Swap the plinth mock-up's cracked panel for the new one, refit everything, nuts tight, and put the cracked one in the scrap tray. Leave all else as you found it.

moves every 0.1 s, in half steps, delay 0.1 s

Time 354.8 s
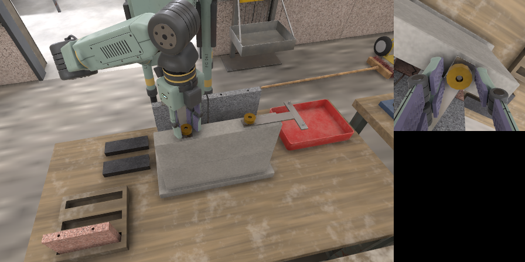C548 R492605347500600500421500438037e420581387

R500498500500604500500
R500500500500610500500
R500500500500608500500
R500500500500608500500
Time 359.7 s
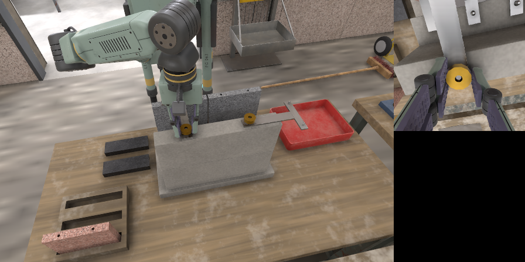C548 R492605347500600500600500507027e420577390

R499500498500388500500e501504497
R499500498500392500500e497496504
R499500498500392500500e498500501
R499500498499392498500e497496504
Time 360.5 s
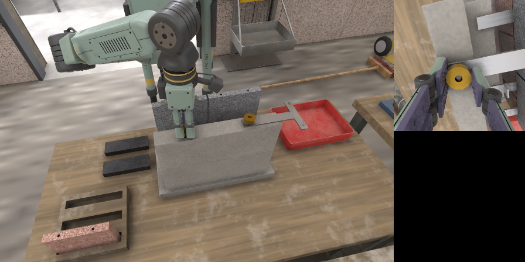C548 R492605348500600500494500600027e420577389

R501500497500392500500e500498500
R501500497500390500500e499504498
R501500497500392500500e500502500
R502500499500390500500e499504498
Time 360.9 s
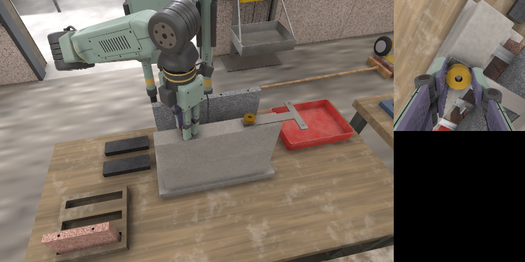C548 R492605348500600500426500567027e420577390

R502500499500390500500e499496503
R502500499500392500500e501504497
R502500499500392500500e499498503
R502500499500394500500e501504497
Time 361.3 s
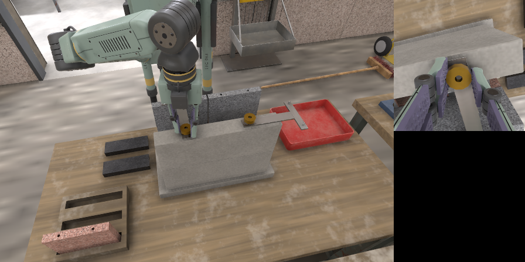C548 R492605347500600500400500496027e420577389

R502500499500416500500
R502500499500438500500
R502500499500468500500
hold
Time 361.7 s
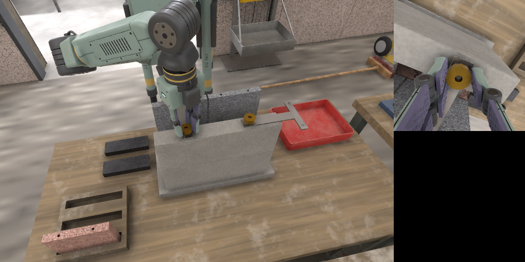C548 R492605347500600500421500439027e420580388

hold
R500500500500500500514
hold
hold
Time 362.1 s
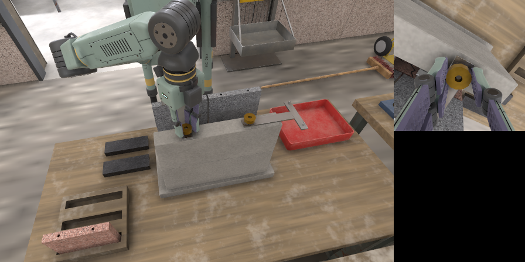C548 R492605347500600500424500435028e420580388

hold
R500500500500508500500
R500500500500546500500
R500500500500588500500e496464522
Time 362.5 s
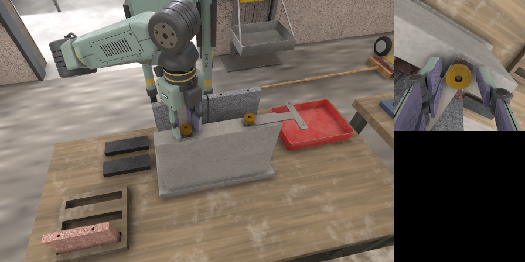C548 R492605347500600500423500436041e420580388

R501500502500612500500
R500500500500616500500
R500500500499616498500
R500500500499616498500e499474519
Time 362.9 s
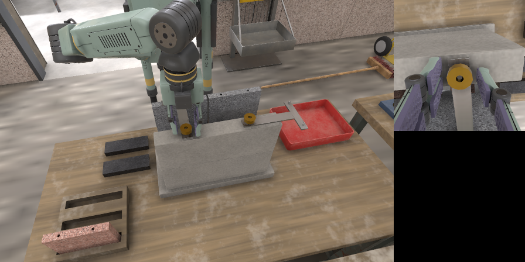C548 R492605347499600500400499501041e420572393

R500500500500614500500e499496503
R500500500500616500500e500498500
R500500500500618500500e499504498
R500500500500616500500e499498503
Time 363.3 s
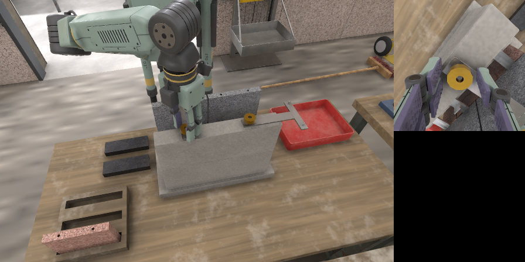C548 R492605347500600500433500574041e420569395

R500500500499616498500e499500503
R500500500500618500500e498500501
R500500500500614500500e499496503
R500500500500610500500e500500500
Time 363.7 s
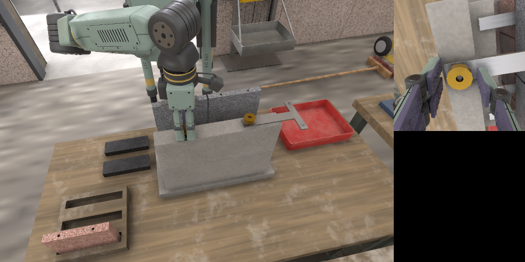C548 R492605347500600500510500599041e420569395

R500500500500592500500e499500503
R500496500500566500500
R500482500500550500500e504498498
R499468507500544500500e503500496
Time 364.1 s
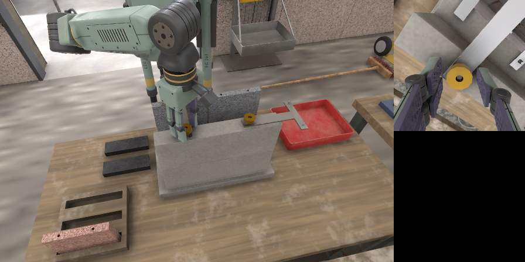C548 R492605347500600500568500573041e420567396

R496474522500540500500
R493486542500540500500
R488498567500540500500e466504529
R485504583500540500500e459512533
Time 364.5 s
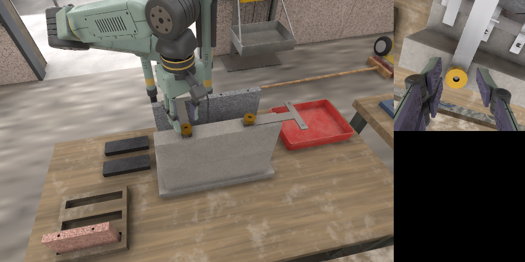C548 R492600352500600500587500549041e419565398

R484508576500540500500
R489504560500538500500
R495502534503524501500
hold
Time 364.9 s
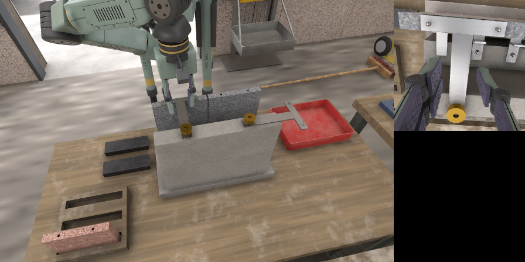C548 R488601367500600499597500523041e411565406

hold
hold
R498512501
R498526501
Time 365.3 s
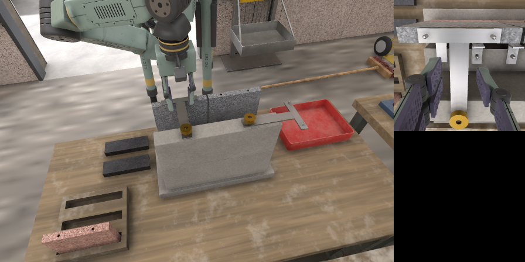C548 R488601368500600500598500519041e411565407

R500534500
R500530500
R500518500
hold
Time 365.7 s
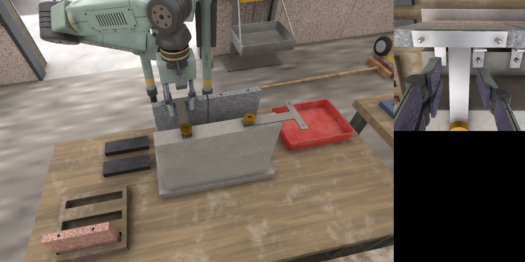C548 R488607368500600500598500519041e410567407

hold
R500498500499500498460
hold
R500500500500500500500
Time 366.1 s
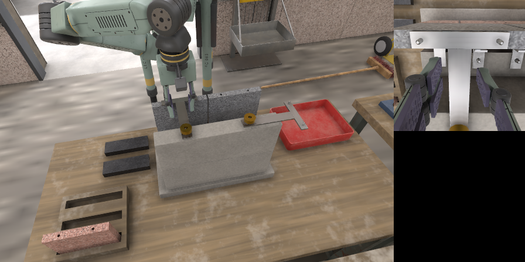C548 R488607368500600500598500519040e409567407

hold
hold
hold
hold
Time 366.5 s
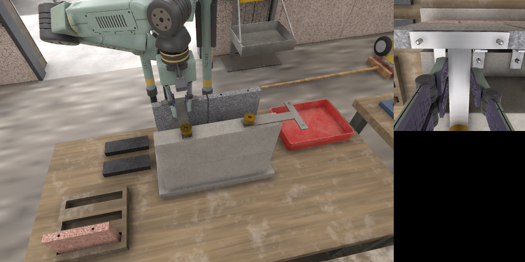C548 R488607368500600500598500519026e409567407

hold
hold
hold
R499496498504500500500
R501492497508500502500
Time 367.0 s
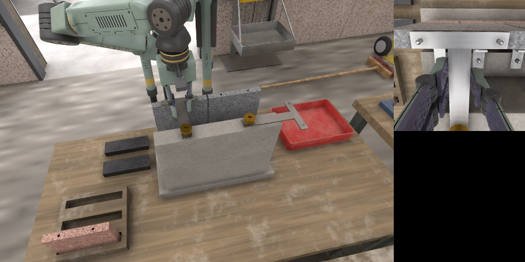C548 R488607368500600500598500519025e409567407

R501490497511500503500
R501490497510500502500
R500492500507500501500
R499496498505498502500
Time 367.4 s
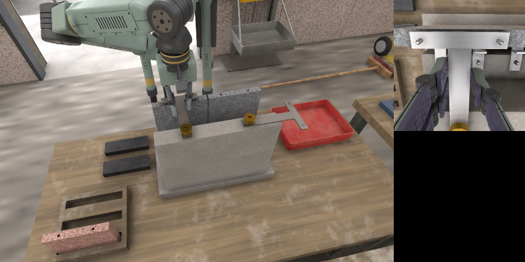C548 R488606368499600507598500519025e412566405

R495498498503490501500
R486498496500482500500
R478500493500472500500
R475500491500464500500
